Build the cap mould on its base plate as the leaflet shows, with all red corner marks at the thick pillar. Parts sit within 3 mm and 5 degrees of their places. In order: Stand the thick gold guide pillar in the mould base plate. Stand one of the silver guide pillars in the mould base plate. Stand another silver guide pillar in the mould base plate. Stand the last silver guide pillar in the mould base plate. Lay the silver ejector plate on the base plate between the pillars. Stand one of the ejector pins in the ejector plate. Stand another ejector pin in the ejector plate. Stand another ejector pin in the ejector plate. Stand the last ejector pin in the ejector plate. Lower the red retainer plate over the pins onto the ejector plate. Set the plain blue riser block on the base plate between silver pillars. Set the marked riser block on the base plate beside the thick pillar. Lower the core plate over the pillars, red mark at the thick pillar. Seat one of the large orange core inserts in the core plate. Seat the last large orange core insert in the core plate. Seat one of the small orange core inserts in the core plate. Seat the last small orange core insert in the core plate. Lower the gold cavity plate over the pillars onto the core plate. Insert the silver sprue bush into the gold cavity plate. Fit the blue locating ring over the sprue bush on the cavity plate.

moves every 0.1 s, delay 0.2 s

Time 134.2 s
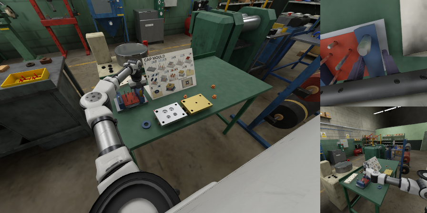C547 R467637406501600501591499542046e445574318 E474547

hold
hold
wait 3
R500501501
hold
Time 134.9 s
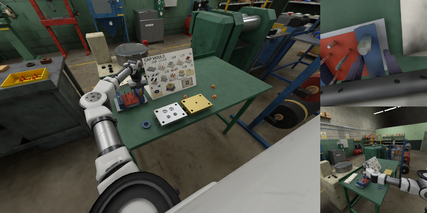C547 R467637406501600501591499542046e445574318 E474547

R500501501
hold
hold
E502500
E514501
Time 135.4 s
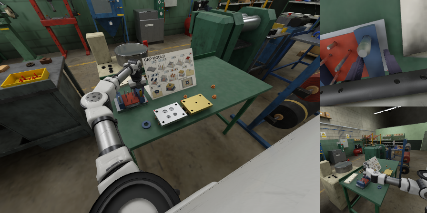C547 R467638407501600501591499542046e446574318 E474547

E538502
E569504
E601506
E628507
E648508
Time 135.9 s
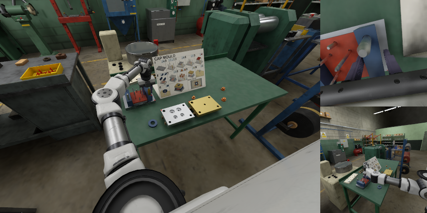C548 R509638410501600501598499520046e468574329 E488548

E660509
E663509
E656509
E640508
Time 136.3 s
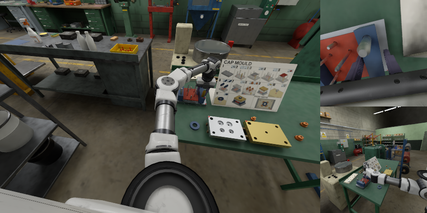C549 R605637379501600500594499465046e528573331 E520549

E616506
E586505
E551503
hold
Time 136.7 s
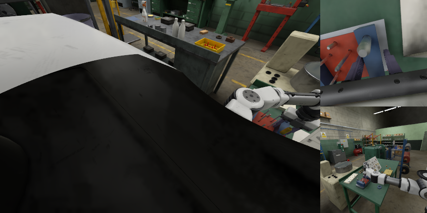C551 R674636290501600499556499417046e584572297 E555551

hold
hold
hold
hold
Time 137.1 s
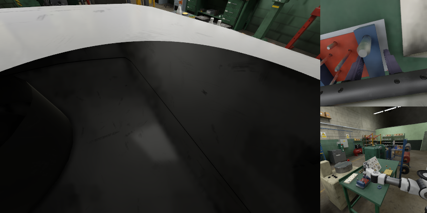C552 R679636275501600499548499413046e589572290 E560552

hold
E498500
E483501
E454502
E419504
E389506
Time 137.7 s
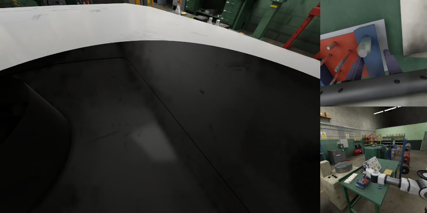C552 R673636292501600499557499418046e583572298 E554552

E372508
E370508
E385507
E415505
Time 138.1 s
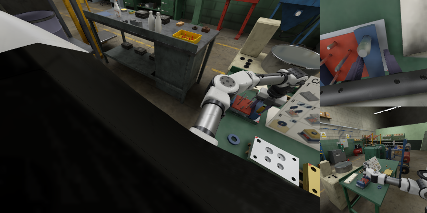C554 R619635369501600500590499456046e537572329 E525554

hold
hold
hold
hold
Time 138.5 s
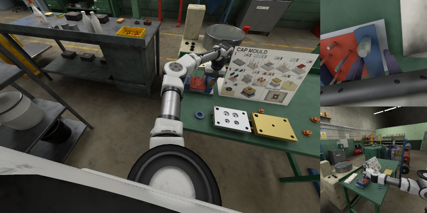C554 R584635392501600500597499478046e513571335 E512554

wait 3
E494499
E473494
E441488
E408481
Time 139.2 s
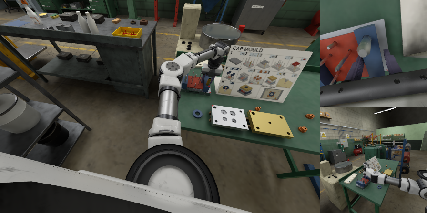C554 R581635394501600500598499479046e512571335 E511554

E388477
E386477
E405481
E439488
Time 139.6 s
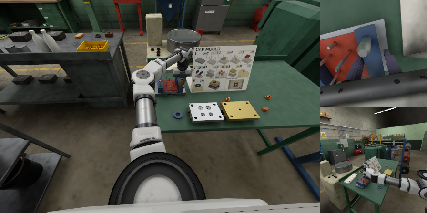C550 R517636410501600501599499516046e473573331 E490550

hold
hold
hold
hold
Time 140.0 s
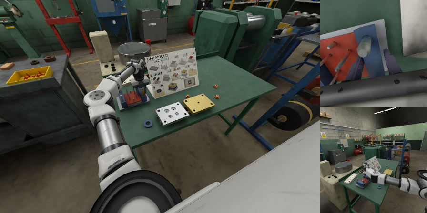C547 R467638407501600501591499542046e446574318 E475547

hold
hold
R500489500
R500476500500500500524
R500464500
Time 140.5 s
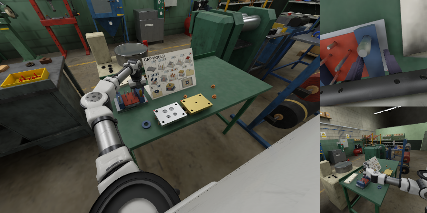C547 R466635406501600501591499542046e446574318 E474547

R500460499e501479498
R501463500e503478498
R500470500
R500483500500500500500
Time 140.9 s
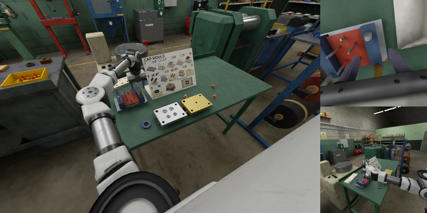C547 R467619406501600501591499542070e446566318 E474547

R500494500
hold
hold
R500500500 B496501500
B486500500
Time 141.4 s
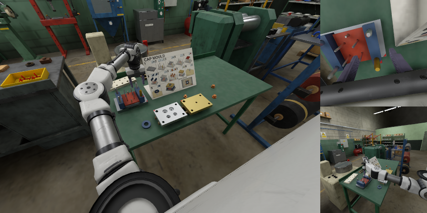C547 R467617406501600501591499542070e446563318 E474547

B471500500
B457500500
B446500500
B440500500
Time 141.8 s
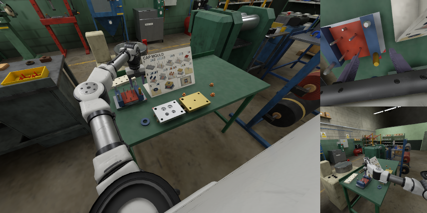C547 R467617406501600501591499542070e447563317 E474547

B439500500
B442500500
B449500500
B460500500
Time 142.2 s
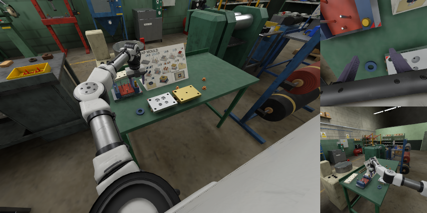C547 R466616406501600501591499542070e445563321 E474547

B474500500
hold
hold
hold
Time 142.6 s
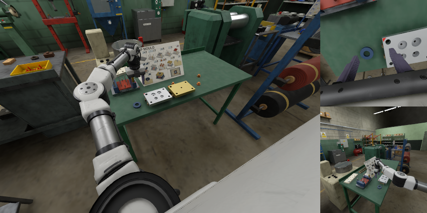C547 R466616407500600501591499542070e446563318 E474547

R504502499501503504500 B499500500
R509501496503507508500
R512503495504510511500
R512505495504511513500
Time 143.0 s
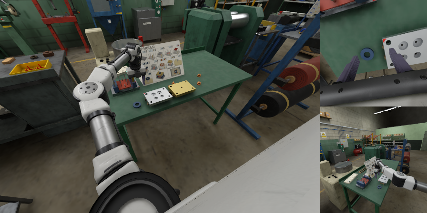C547 R468617406495600503593503538070e446563317 E474547

R513506495504512514500
R514504495505512514500
R515504494505512514500
R515504495505512514500e504489500
